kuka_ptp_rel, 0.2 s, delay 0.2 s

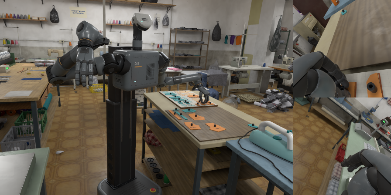R joints -37 69 73 139 77 -102 49, 331 -490 399, 0 0 -100, 82 -57 0, 96, tips 17 -13 122, 29 106 123, 6 107 125, -18 107 121. L joints -35 30 61 93 75 -77 -52, 144 699 38, 0 -1 -100, -99 -10 0, 3, tips 17 -35 124, 24 -56 124, 6 -55 125, -14 -43 56. Torso joints 711. Base. Camera 1131 -904 583, -70 65 -28, 67 74 4

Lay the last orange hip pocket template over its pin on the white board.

L: PTP_REL {A1 0.05, A2 -0.03, A3 -0.07, A4 -0.12, A5 -0.04, A6 0.08, A7 -0.10}
L: GRIP(7.1)
L: SET_thumb({thumb_x 0.4, thumb_y 11.4, thumb_z 2.4})
L: SET_index({index_x 0.0, index_y -7.4, index_z 1.9})
L: SET_middle({middle_x 0.0, middle_y -6.7, middle_z 2.6})
